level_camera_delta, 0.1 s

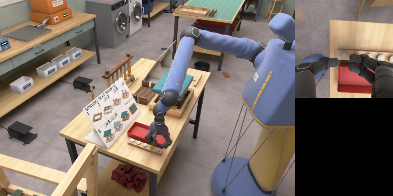R 64 1064 993, 0 100 0, -90 0 43, 26, tips 0 -25 159, 15 23 160, -15 24 160. Base. Camera 1992, 0 58 81, 100 0 0

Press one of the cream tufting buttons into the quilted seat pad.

R501514499500500500501t500500500i500500500m500500500 B500500500
